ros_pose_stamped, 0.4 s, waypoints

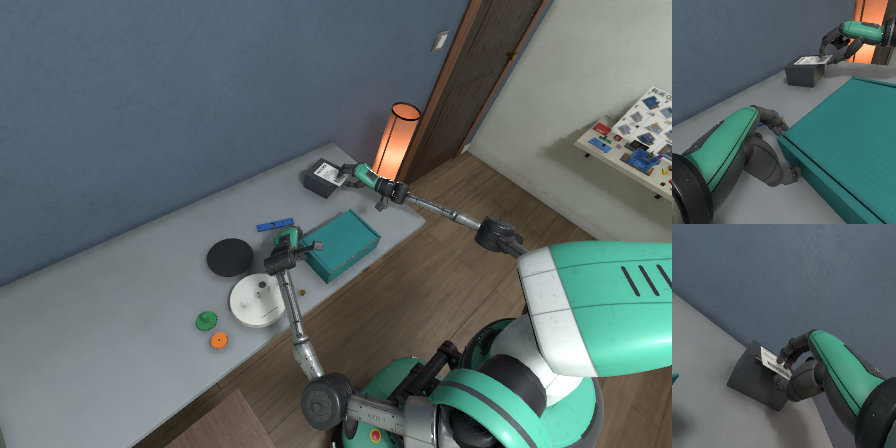R 792 -186 82, 71 22 -67, 64 21 74, 17, tips 16 33 123, 23 66 125, 6 64 124, -10 40 65, -21 39 58. L 664 110 49, -4 -47 -88, -90 40 -18, 61, tips 15 -9 124, 23 -85 126, 7 -85 125, -10 -41 66, -22 -39 60. Base. Camera 247 514 904, 38 -50 -78, -66 -73 15
right_pose: {position: {x: 0.7920, y: -0.1862, z: 0.0822}, orientation: {x: 0.540, y: 0.738, z: 0.325, w: 0.240}}
right_gripper: {position: 0.0165}
right_thumb: {thumb_x: 0.0157, thumb_y: 0.0332, thumb_z: 0.1226}
right_index: {index_x: 0.0233, index_y: 0.0656, index_z: 0.1247}
right_middle: {middle_x: 0.0064, middle_y: 0.0640, middle_z: 0.1239}
right_ring: {ring_x: -0.0103, ring_y: 0.0401, ring_z: 0.0649}
right_little: {little_x: -0.0213, little_y: 0.0393, little_z: 0.0584}
left_pose: {position: {x: 0.6642, y: 0.1102, z: 0.0491}, orientation: {x: 0.511, y: -0.824, z: 0.196, w: 0.143}}
left_gripper: {position: 0.0613}
left_thumb: {thumb_x: 0.0148, thumb_y: -0.0087, thumb_z: 0.1241}
left_index: {index_x: 0.0235, index_y: -0.0848, index_z: 0.1257}
left_middle: {middle_x: 0.0067, middle_y: -0.0851, middle_z: 0.1252}
left_ring: {ring_x: -0.0099, ring_y: -0.0406, ring_z: 0.0659}
left_little: {little_x: -0.0218, little_y: -0.0394, little_z: 0.0596}
base: {forward: 0.0000, left: 0.0000, turn_left: 0.000}

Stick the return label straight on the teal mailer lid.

right_pose: {position: {x: 0.7916, y: -0.1863, z: 0.0822}, orientation: {x: 0.540, y: 0.738, z: 0.325, w: 0.241}}
right_gripper: {position: 0.0148}
right_thumb: {thumb_x: 0.0154, thumb_y: 0.0325, thumb_z: 0.1241}
right_index: {index_x: 0.0236, index_y: 0.0622, index_z: 0.1257}
right_middle: {middle_x: 0.0064, middle_y: 0.0611, middle_z: 0.1253}
right_ring: {ring_x: -0.0101, ring_y: 0.0400, ring_z: 0.0658}
right_little: {little_x: -0.0214, little_y: 0.0392, little_z: 0.0595}
left_pose: {position: {x: 0.6641, y: 0.1099, z: 0.0489}, orientation: {x: 0.511, y: -0.824, z: 0.196, w: 0.143}}
left_gripper: {position: 0.0618}
left_thumb: {thumb_x: 0.0149, thumb_y: -0.0089, thumb_z: 0.1241}
left_index: {index_x: 0.0234, index_y: -0.0850, index_z: 0.1257}
left_middle: {middle_x: 0.0066, middle_y: -0.0853, middle_z: 0.1252}
left_ring: {ring_x: -0.0099, ring_y: -0.0406, ring_z: 0.0660}
left_little: {little_x: -0.0216, little_y: -0.0395, little_z: 0.0596}
base: {forward: -0.0002, left: 0.0000, turn_left: 0.000}
